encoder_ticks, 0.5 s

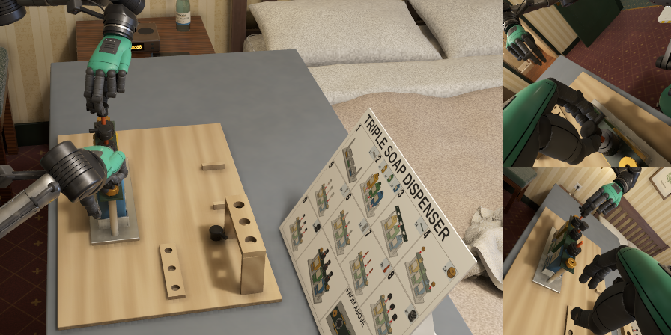R joints 89 79 -57 107 131 -72 -53, 472 -232 204, 13 25 -96, 16 95 27, 33, tips 14 23 125, 23 71 126, 6 71 125, -10 41 66, -21 39 59. L joints 111 45 -85 85 139 -85 -68, 491 100 186, -9 -16 -98, 36 92 -18, 17, tips 15 -29 124, 24 -61 125, 6 -63 125, -10 -43 56, -22 -42 51. Torso joints 169. Base. Camera 483 -1174 902, 20 80 -56, 98 -22 4
3059,2941,1398,3262,3542,1230,1445,33,14,23,125,23,71,126,6,71,125,-10,41,66,-21,39,59,3306,2560,1085,3014,3634,1078,1280,17,15,-29,124,24,-61,125,6,-63,125,-10,-43,56,-22,-42,51,169,0,0,2048

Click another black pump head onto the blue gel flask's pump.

3059,2940,1398,3261,3542,1229,1445,33,15,23,125,23,71,126,6,71,125,-10,40,65,-21,39,60,3270,2568,1097,3001,3666,1082,1253,0,16,-50,117,22,-53,122,6,-50,119,-11,-43,55,-21,-41,51,169,0,0,2048
